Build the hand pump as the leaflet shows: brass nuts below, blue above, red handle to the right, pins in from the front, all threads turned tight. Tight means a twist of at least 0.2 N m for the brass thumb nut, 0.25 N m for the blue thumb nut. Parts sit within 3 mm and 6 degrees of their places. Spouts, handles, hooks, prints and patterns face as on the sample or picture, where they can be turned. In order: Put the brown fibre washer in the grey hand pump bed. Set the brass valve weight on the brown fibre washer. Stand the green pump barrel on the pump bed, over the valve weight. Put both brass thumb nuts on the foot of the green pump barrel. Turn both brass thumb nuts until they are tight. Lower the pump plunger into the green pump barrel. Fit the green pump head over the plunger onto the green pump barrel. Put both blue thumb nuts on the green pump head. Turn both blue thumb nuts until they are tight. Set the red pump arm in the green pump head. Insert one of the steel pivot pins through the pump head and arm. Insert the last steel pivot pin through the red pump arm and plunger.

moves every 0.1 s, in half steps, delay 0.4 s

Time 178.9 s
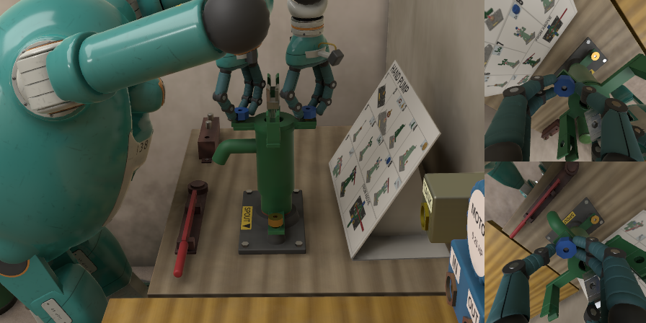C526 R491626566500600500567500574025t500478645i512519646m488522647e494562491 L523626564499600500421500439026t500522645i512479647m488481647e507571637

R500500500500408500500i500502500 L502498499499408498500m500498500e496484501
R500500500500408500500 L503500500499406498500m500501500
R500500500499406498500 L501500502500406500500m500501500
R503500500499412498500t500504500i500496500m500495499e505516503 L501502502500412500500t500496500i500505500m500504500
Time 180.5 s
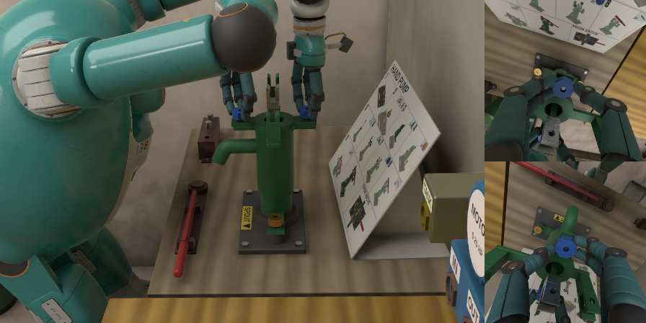C526 R492626566500600500461500592024t500478645i512519646m488520646e497569491 L524626564500600500522500402023t500520645i512480646m488478646e506568637

R502500499500540500500t500526488i500479492m500479492 L500500500500540500500
R502498499500540500500 L500500500500540500500
R502498499500540500500t500525488 L502500499500540500500
R502500499500538500500 L502500499500538500500
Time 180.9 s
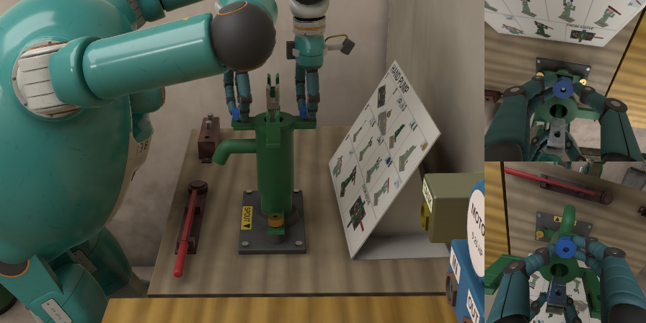C526 R492626566500600500479500598022t500480645i512518646m488520646e496568491 L524626564500600500504500400023t500519644i512481646m488479646e506568637

R502500499500526500500t500524489i500480492m500480492 L503500500500526500500
hold
Lt500476489m500520492
Rt500523490i500481493m500481493
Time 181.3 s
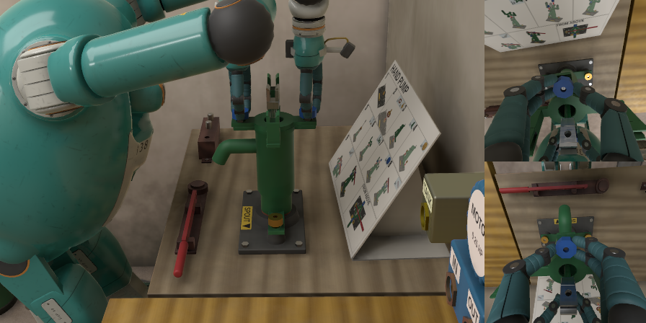C526 R492626566500600500506500600021t500480645i512518646m488520646e496566491 L524626564500600500476500403022t500519644i512480646m488479646e506570636

Rt500517493i500486495m500485495 L503500500499504498500t500482492i500515494m500515494
R500498500500502500500t500506498i500495499m500495499 L502500499499500498500t500494498i500505499m500505499
R500498500500498500500t500499500i500501500m500501500 L500498500500496500500t500501500i500499500m500499500
R499500498500496500500t500498500i500502500m500502500 L500500500500496500500t500502500i500498500m500498500
R500500500500494500500t500497500i500504500m500503500 L502500499500494500500t500503500i500498500m500496500
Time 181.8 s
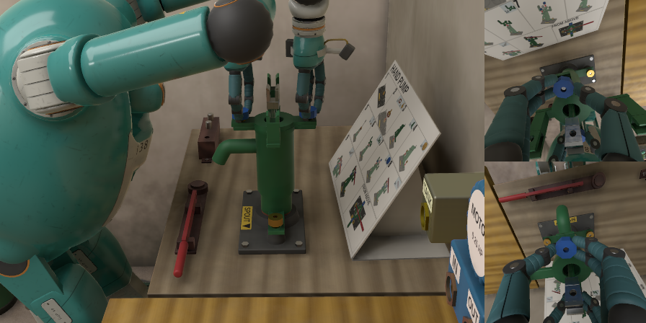C526 R492626566500600500515500599021t500480645i512518646m488520646e496566491 L524626564500600500467500405022t500519644i512481646m488480646e506570636

R502500499500494500500t500496500i500504500m500503500 L503500500500494500500t500504500i500497500m500496500
R502500499500496500500t500492500i500511500m500508500 L503500500500496500500t500508500i500492500m500491500
Ri500512500 Li500492500m500491500
Ri500509500m500505500 Lt500505501i500495500m500495500
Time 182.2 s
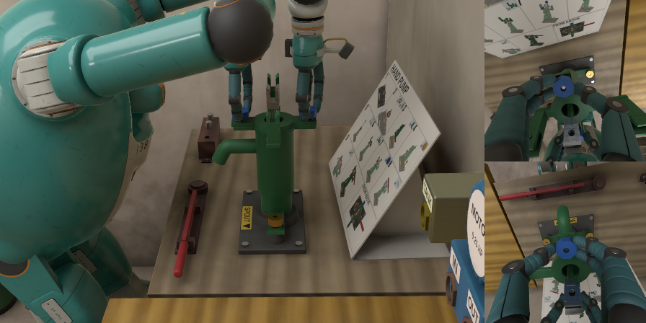C526 R491626566500600500512500599026t500478645i512520647m488523647e496566491 L523626564500600500471500404027t500522645i512478647m488478646e506570637

Ri500503500 Lt500503501m500499500
Ri500499500
hold
hold
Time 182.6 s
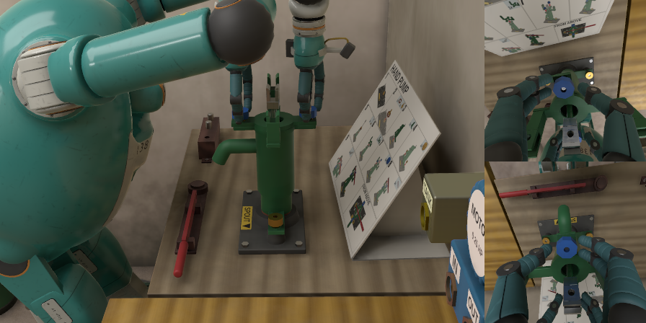C526 R492626566500600500509500600042t500470645i512530647m488529647e496566491 L524626564500600500474500403042t500529645i512471647m488470646e506570637

hold
L498500501
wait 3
R500494500 L500494500
R500486500 L500486500
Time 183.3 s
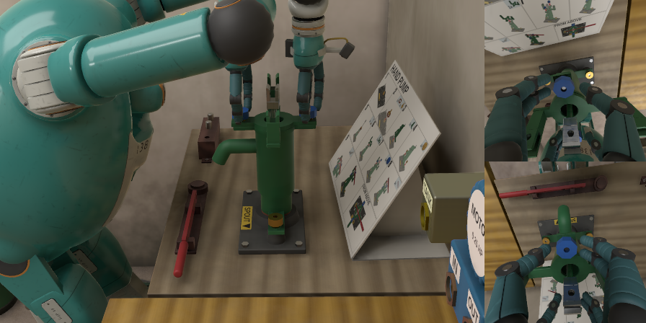C526 R492626566500600500509500600043t500469645i512530647m488530647e496566491 L524626564500600500474500404044t500531646i512470647m488470646e506570637

R500472500 L501476507
R500458500t500503501i500496500m500496500 L501472520t500495500i500504500m500504500
R498450501t500510501i500490500m500495500 L504470540i500505500m500510500e490478539
R498452501i500495500m500495500e490470503 L508472561t500495500i500505500m500506500
R500464500t500505500i500495500m500495500 L508476581t500495500i500505500m500505500
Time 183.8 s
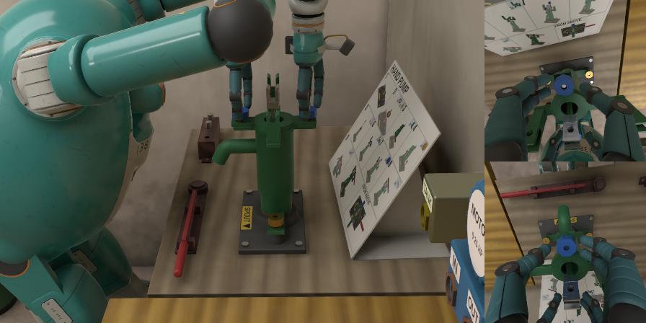C526 R492624566500600500509500600043t500469645i512530647m488530647e495565491 L524624564500600500474500404044t500531646i512470647m488470646e506569637

R500476500t500502500i500496500m500495500 L509482593t500495500i500505500m500504500
R500490500m500495500 L509488598t500499500i500501500m500501500
Rt500505498i500497499m500498499 L508490596t500492498i500506499m500506499
Rt500501500i500499500m500498500 L499494594t500498500i500503500m500501500
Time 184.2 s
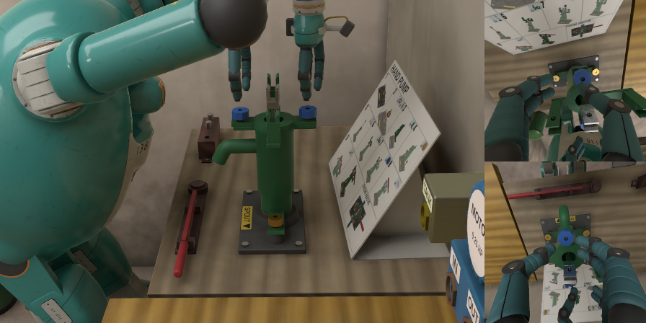C526 R492614566500600500509500600030t500478646i512524647m488526647e494560491 L525617574500600500474500403033t500526646i512475647m488477647e504565644

R500500500 L488500590t500493498i500505499m500504499
L474508585t500502500i500500501m500499500
Rt500499500 L463516581i500499500
L455522575t500503501e447504574
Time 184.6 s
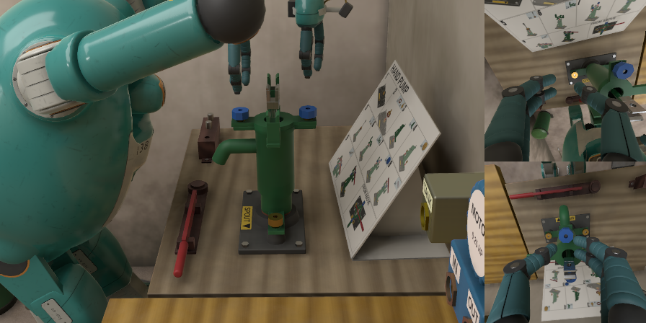C526 R492612566500600500509500600023t500480645i512520646m488521646e493558491 L527615595500600500474500403024t500520645i512479646m488480646e499565662

L453528572e442502568
L453528569e439506565
L455526565e438506557
L460524555e441500548
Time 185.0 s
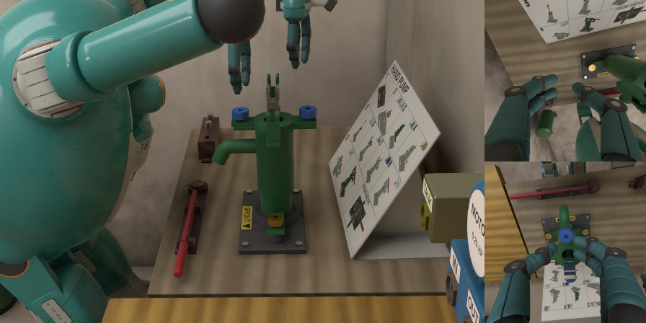C526 R492612566500600500509500600024t500479646i512520647m488520647e493558491 L521617614500600500474500403023t500520645i512480647m488481646e490567680

L468518546e452504536
L478512530e466504525
R500500500 L487508518
L495504509
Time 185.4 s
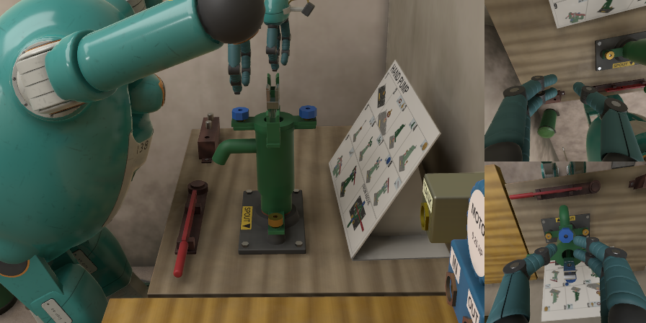C526 R492612566500600500509500600024t500479645i512520647m488520647e493558491 L510623629500600500474500404024t500521645i512480646m488480646e476567694

hold
hold
hold
B497502500
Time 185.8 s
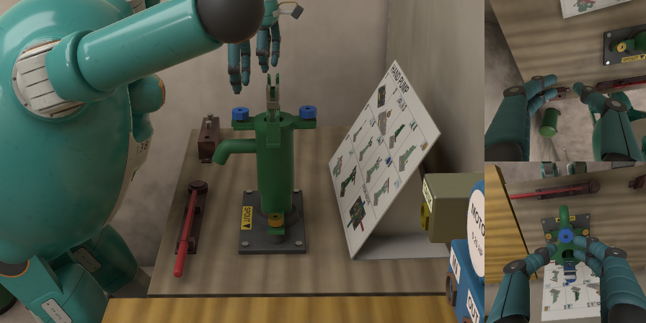C526 R492612566500600500509500600024t500479645i512520647m488520647e493558491 L506625635500600500474500404024t500521645i512480646m488480646e468568700

B488506500
B476513500
B464520500
B455525500
B450527501
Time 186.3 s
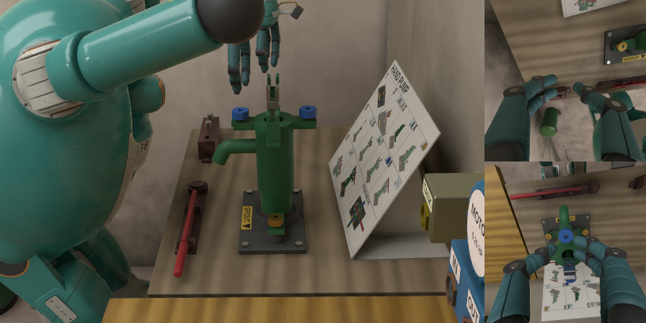C526 R491612566500600500509500600024t500479645i512520647m488520647e492558491 L506626635500600500474500404024t500521645i512480646m488480646e468568700

B448528501
B449528500
B454526500
B462522500
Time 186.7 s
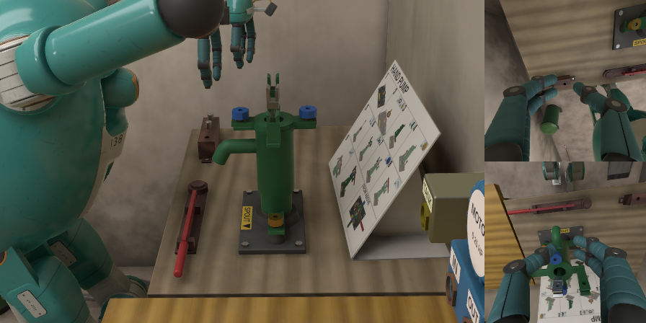C526 R475611576500600500509500600024t500479645i512520647m488520647e479558500 L489625645500600500474500403024t500521645i512480646m488480646e454568709

B472516500
B484509500
hold
hold
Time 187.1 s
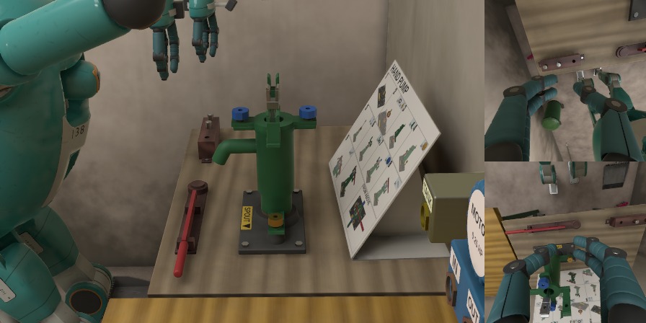C526 R453611590500600500509500600024t500479645i512520647m488520647e457558513 L467625659500600500474500403024t500521645i512480646m488480646e432568722

hold
hold
hold
hold
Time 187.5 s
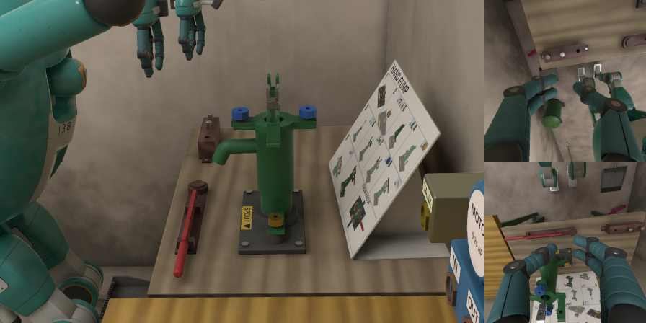C526 R447611593500600500509500600024t500479645i512520647m488520647e449558518 L462625662500600500474500403024t500521645i512480646m488480646e424568727

hold
R502506496500496500500t500501500i500499500m500499500 L500500500t500499500i500501500m500501500
R502510493500492500500t500503499i500498499m500497499 L497500500t500497499i500502499
R504520486500484500500t500501500i500499500m500499500 L494500499t500499500i500501500
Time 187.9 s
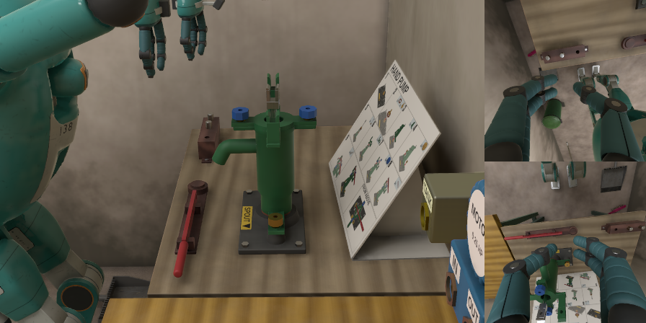C526 R448611593500600500509500600024t500479645i512520647m488520647e450558518 L462625662500600500474500403024t500521645i512480646m488480646e424568727

R508530478500476500500 Lt500497499i500503500m500502500
R511538473500470500500 L497502500t500494498i500505499m500505499
R512544470500466500500 L496502501t500501501i500500501m500500501
R510546468499464498500 Lt500503501
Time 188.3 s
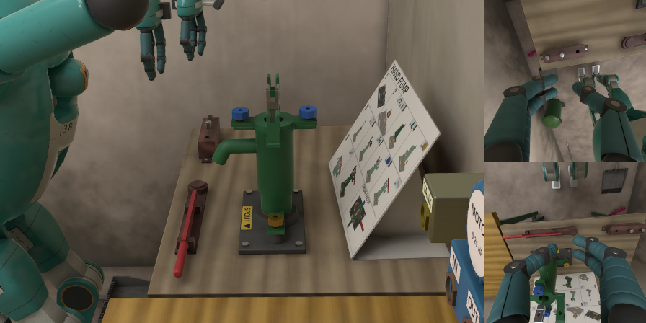C526 R448613592500600500505500600021t500480645i512519646m488519646e450559517 L462625662500600500474500403022t500519645i512481646m488481646e424568727

R512546470499464498500 Li500497501
R513544469500466500500
R513544469500466500500 Lm500499500
R512544470499466498500
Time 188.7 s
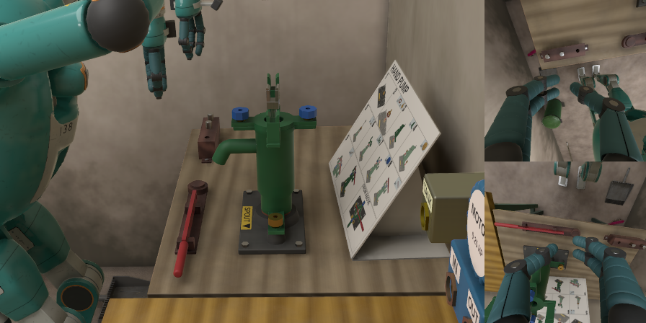C526 R450622586499600500481500598022t500480645i512519647m488519647e450566512 L461626662500600500474500403017t500517645i512483646m488483646e423568727

R512546470499464498500
R513544469500464500500e486520470
R510544468500466500500e486520473
R510544468500466500500
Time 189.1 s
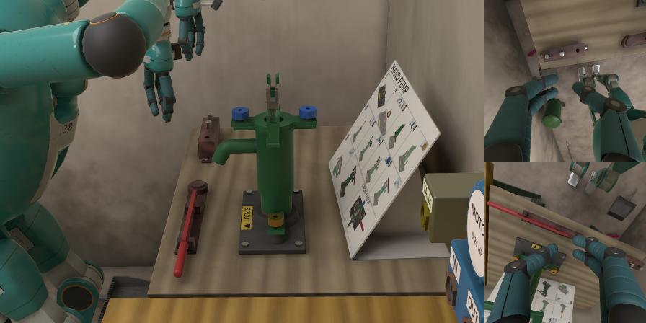C526 R453632579500600500456500590022t500480645i512519647m488519647e448574505 L461626662500600500474500403022t500520645i512481647m488481647e423568727

R512546470500464500500
R513544469499464498500
R513544469499466498500
R512544470500466500500
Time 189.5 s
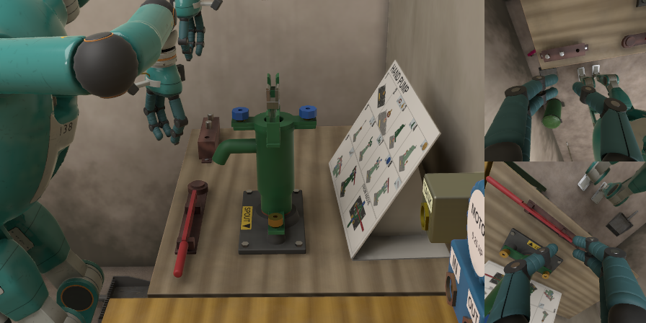C526 R456642572500600500434500575022t500480645i512519647m488519647e446579499 L461626662500600500474500403022t500520645i512481647m488481647e423568727

R512546470500464500500
R512544467499464498500
R512544467499464498500
R512546470500464500500
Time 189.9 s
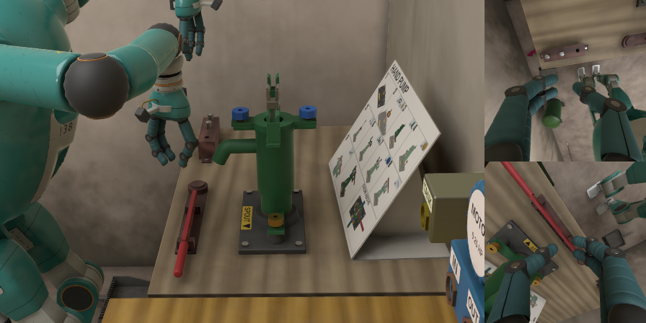C526 R458651565500600500416500555022t500480645i512519647m488519647e443585493 L461626662500600500474500403022t500520645i512481647m488481647e423568727

R512544470500466500500
R511538473499470498500
R510534477499474498500
R506524482500480500500
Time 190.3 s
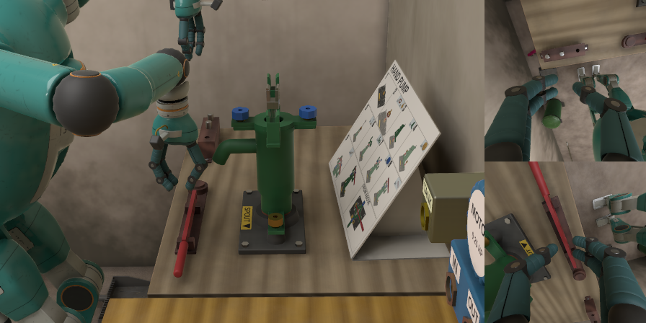C526 R461661558500600500404500530022t500480645i512519647m488519647e439590489 L461626662500600500474500403022t500520645i512481647m488481647e423568727

R502514490500488500500
R502506496
hold
hold
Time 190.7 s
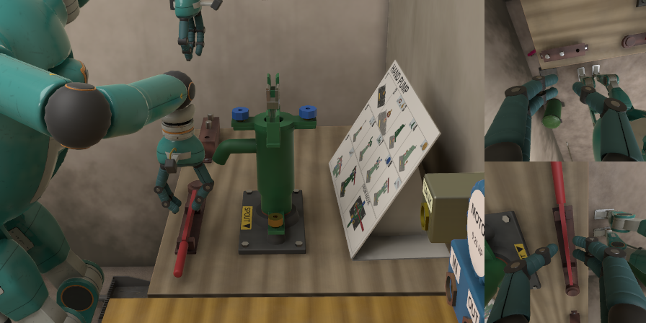C526 R463670553500600500400500508022t500480645i512519647m488519647e436593486 L461626662500600500474500403022t500520645i512481647m488481647e423568727

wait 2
R497510500500498500500
R496522501e503504503
R496534501
R500540500
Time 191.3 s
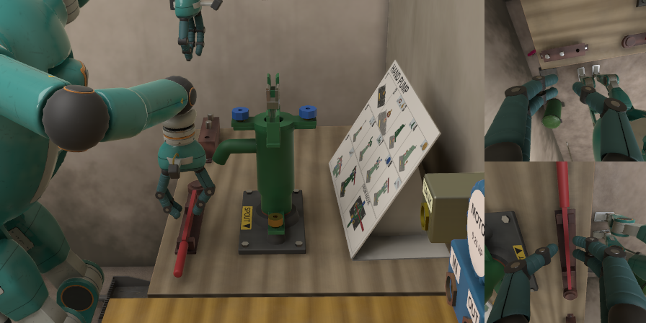C526 R463671552500600500400500505022t500480645i512519647m488519647e436594485 L461626662500600500474500403022t500520645i512481647m488481647e423568727

R499536498
R501522502
hold
R500502500
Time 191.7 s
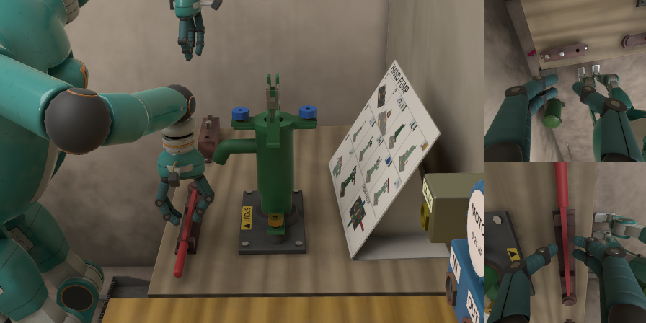C526 R462676552500600500400500504022t500480645i512519647m488519647e436595485 L461626662500600500474500403022t500520645i512481647m488481647e423568727

Rt500504500i500496500m500496500
Rt500505500i500495500m500495500
Rt500505500i500495500m500495500
Rt500505500i500495500m500495500
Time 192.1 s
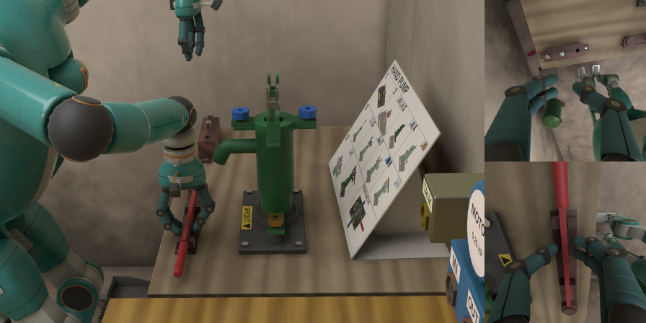C526 R463680552500600500400500504022t500480645i512519647m488519647e436599486 L461626662500600500474500403022t500520645i512481647m488481647e423568727

Rt500505500i500495500m500495500
Rt500505500i500495500m500495500
Rt500505500i500495500m500495500
Rt500499500i500495500m500499500
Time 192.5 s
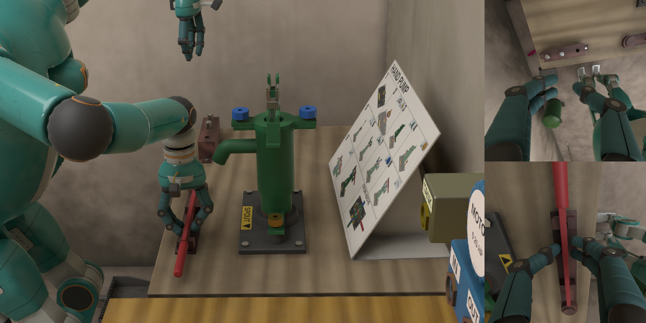C526 R463680552500600500400500504013t500485645i512515647m488515647e436598486 L461626662500600500474500403022t500520645i512481647m488481647e423568727

Rt500512494i500491496m500491496
Rt500524486i500482490m500481490
Rt500533478i500475485m500474485
Rt500531479m500475486
Rt500531480
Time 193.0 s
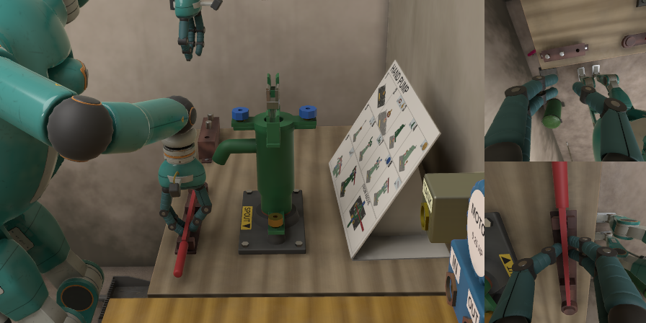C526 R462680552500600500400500504006t500488646i512510647m488511647e436598486 L461626662500600500474500403022t500520645i512481647m488481647e423568727

Rt500530481
hold
hold
hold
